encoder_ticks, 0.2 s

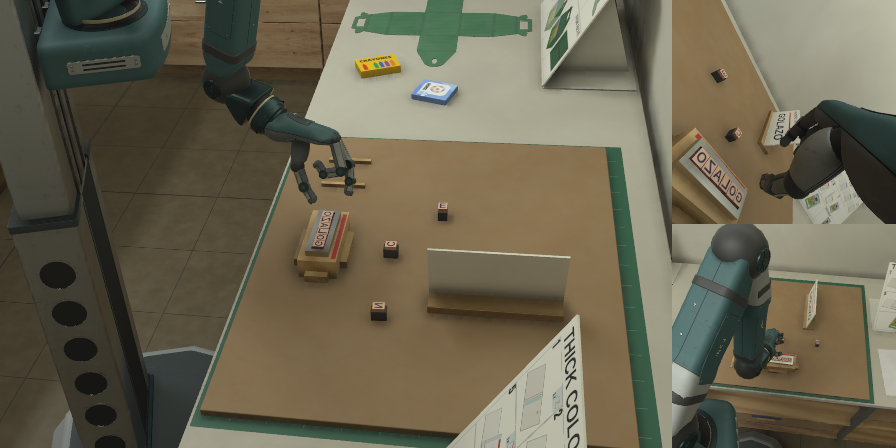R joints 39 52 143 -73 -28, 381 -265 137, 14 -47 -87, 92 -27 29, 29, tips 15 17 124, 15 77 126, 6 44 74. Torso joints 841. Base. Camera 282 -1461 960, 7 80 -59, 99 -13 -6
2494,2639,3673,1214,1730,29,15,17,124,15,77,126,6,44,74,841,0,0,2048

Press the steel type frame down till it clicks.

2495,2658,3689,1075,1730,29,15,17,124,15,77,126,6,44,73,841,0,0,2048
